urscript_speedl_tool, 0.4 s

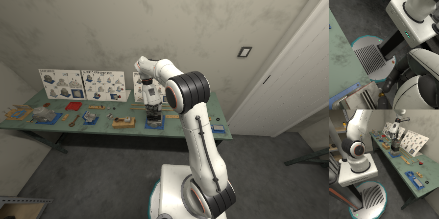R -69 593 531, -10 98 20, 40 22 -89, 2, tips 25 50 155, 26 82 155, 9 64 91, -14 59 81, -31 59 73. Base. Head 3 49. Camera 1634, 0 76 65, 100 0 0

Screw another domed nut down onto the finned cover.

speedl(in_tool([0.006, 0.010, 0.000, -0.31, -0.28, -2.02]), a=5)
rq_move(245)
set_thumb([0.000, 0.000, 0.000])
set_index([-0.001, 0.003, 0.001])
set_middle([0.000, -0.002, 0.020])
set_ring([0.000, -0.001, 0.017])
set_little([0.003, -0.009, 0.016])
set_base([0.000, 0.000, 0.000])
set_head([0.00, 0.00])
